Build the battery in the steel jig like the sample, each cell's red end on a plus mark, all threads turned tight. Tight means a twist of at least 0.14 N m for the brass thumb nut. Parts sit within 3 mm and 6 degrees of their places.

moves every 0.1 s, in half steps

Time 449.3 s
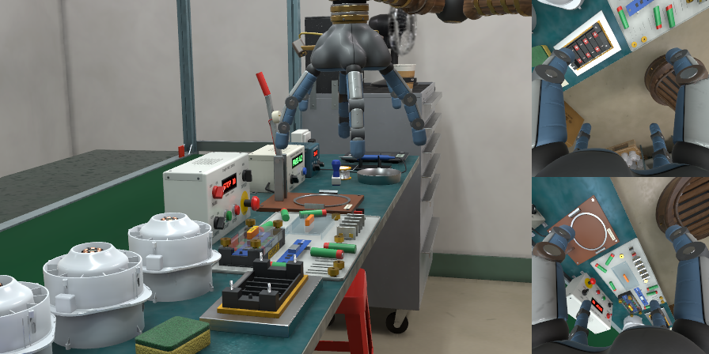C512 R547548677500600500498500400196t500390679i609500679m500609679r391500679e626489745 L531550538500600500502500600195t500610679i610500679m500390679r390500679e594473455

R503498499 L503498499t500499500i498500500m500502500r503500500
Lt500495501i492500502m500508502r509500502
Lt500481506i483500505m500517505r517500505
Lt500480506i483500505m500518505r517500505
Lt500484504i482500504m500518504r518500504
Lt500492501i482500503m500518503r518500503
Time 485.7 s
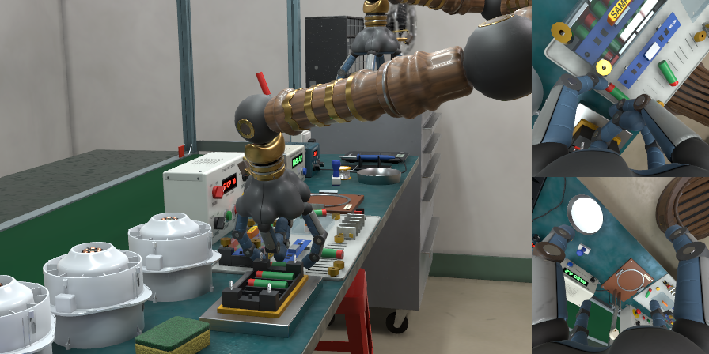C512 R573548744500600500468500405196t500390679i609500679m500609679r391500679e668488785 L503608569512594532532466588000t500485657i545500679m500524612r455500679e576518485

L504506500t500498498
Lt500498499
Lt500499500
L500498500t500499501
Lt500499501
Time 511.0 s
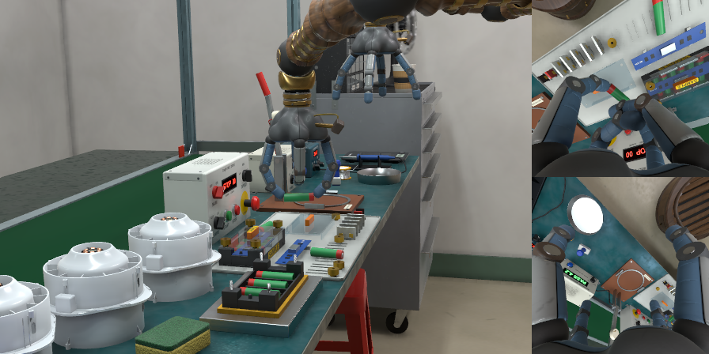C512 R573548744500600500468500405196t500390679i609500679m500609679r391500679e669488785 L513590626500600500500500400000t500485656i540500680m500525612r461500680e545491530

L483498392498510499500e526496422
L480498393498510499500e528492426
L480498393500510500500e529490431
L482498394500510500500
L482498394498510499500
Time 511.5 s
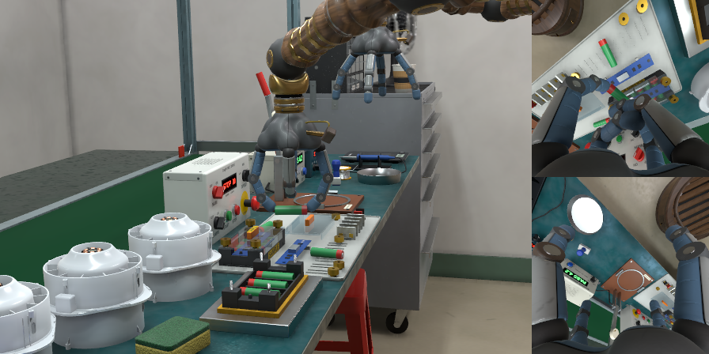C512 R573548744500600500468500405196t500390679i609500679m500609679r391500679e668488785 L508590600500600500491500400000t500485656i540500680m500524612r461500680e555489507

L482500394498508499500e537498438
L482500394500508500500e535490444
L482498394499510502500
L482496394499510502500
L482498394498510499500e536498454
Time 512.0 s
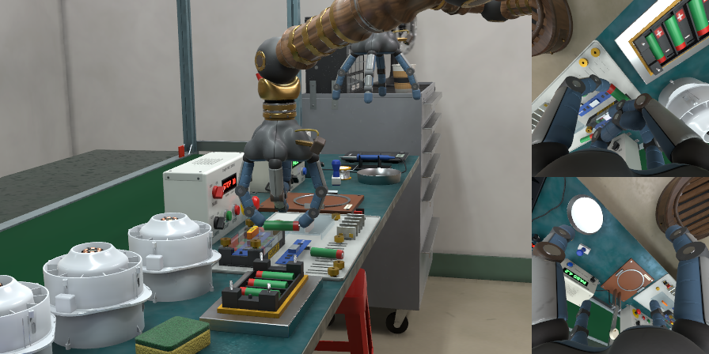C512 R573548744500600500468500405196t500390679i609500679m500609679r391500679e668488785 L503589567500600500481500402000t500485656i540500680m500525612r461500680e567488490

L484500395498510499500e533496462
L481500398499510502500e533502462
L484510405499510502500e528506470
L487522416500508500500e524514477
L493534448500506500500e511524490
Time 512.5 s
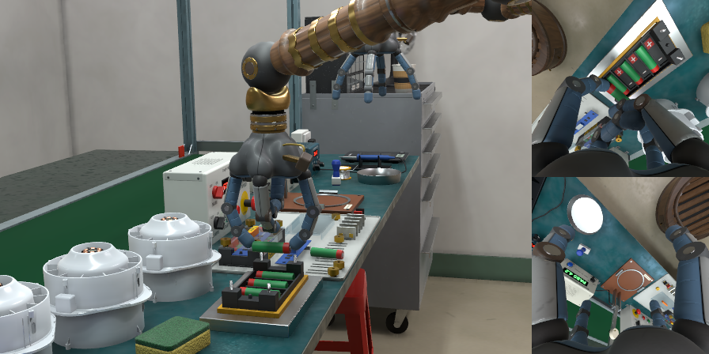C512 R573548744500600500468500405196t500390679i609500679m500609679r391500679e668488785 L498592540500600501471501404000t500485656i540500680m500524612r461500680e577488479

L497538479e498528503
L500524496e493520507
L502508501e494508506
Le494502506
hold
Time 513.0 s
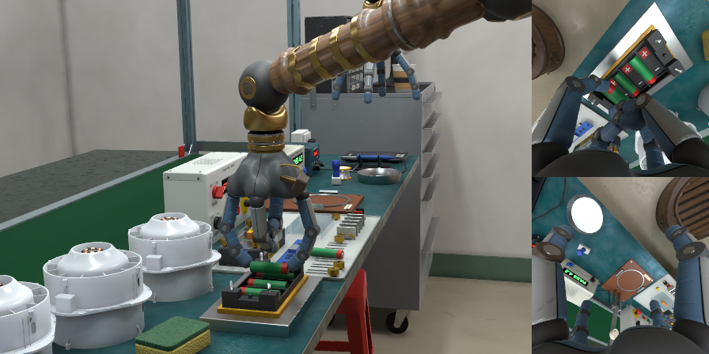C512 R572548744500600500468500405196t500390679i609500679m500609679r391500679e668488785 L497599537500600500470500405000t500485656i540500680m500525612r461500680e577492479

hold
hold
hold
hold
L503498502
hold
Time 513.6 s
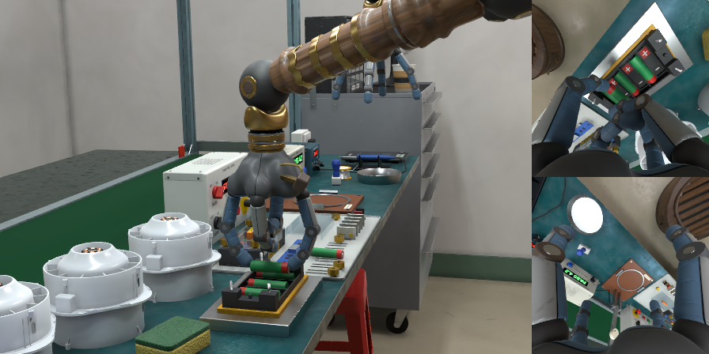C512 R572548744500600500468500405196t500390679i609500679m500609679r391500679e668488785 L497598537500600500470500405000t500485656i540500680m500524612r461500680e577492479

hold
hold
L502504501500502500500
L502512501
L502516501
L502514501
